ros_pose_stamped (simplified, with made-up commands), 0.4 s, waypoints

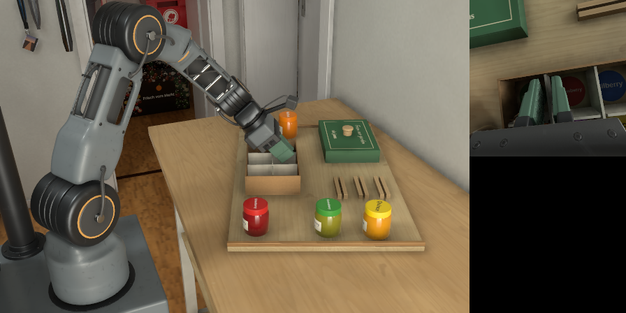R 544 185 57, 59 -25 -77, -40 -92 0, 14. Camera 77 -798 613, 29 84 -46, 94 -35 -4
pose: {position: {x: 0.5444, y: 0.1845, z: 0.0565}, orientation: {x: 0.921, y: -0.191, z: 0.333, w: 0.069}}
gripper: {position: 0.0141}

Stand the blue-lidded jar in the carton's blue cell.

pose: {position: {x: 0.5445, y: 0.1922, z: 0.0936}, orientation: {x: 0.920, y: -0.182, z: 0.344, w: 0.054}}
gripper: {position: 0.0541}
